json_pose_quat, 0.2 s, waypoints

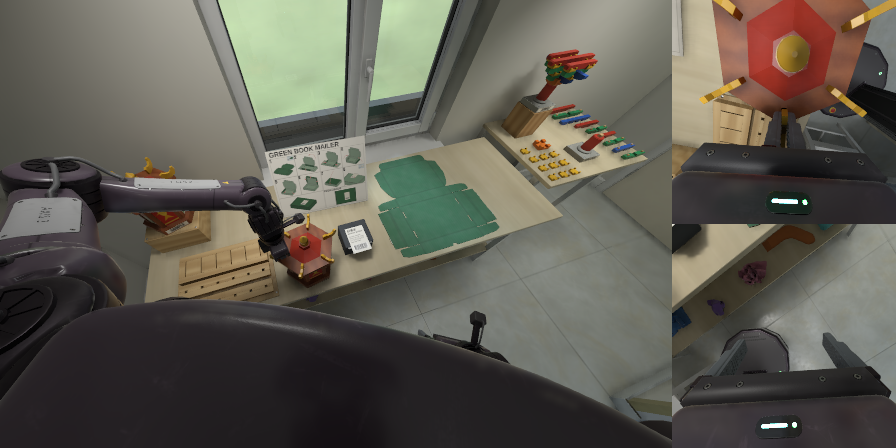R 230 -260 189, 34 0 -94, 0 -100 0, 110. L 375 256 190, 0 0 -100, -77 -64 0, 7. Base. Camera 119 16 875, 51 11 -85, 22 -98 0
{"right": {"position": [0.230, -0.260, 0.189], "rotation": [0.001, -0.985, 0.003, -0.172], "gripper": 0.110}, "left": {"position": [0.375, 0.256, 0.190], "rotation": [0.000, 0.907, -0.422, -0.002], "gripper": 0.007}, "base": [0.000, 0.000, 0.000]}

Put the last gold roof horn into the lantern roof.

{"right": {"rotation": [0.000, -0.986, 0.001, -0.169]}, "left": {"position": [0.375, 0.256, 0.188], "rotation": [0.001, 0.909, -0.417, -0.001], "gripper": 0.000}}
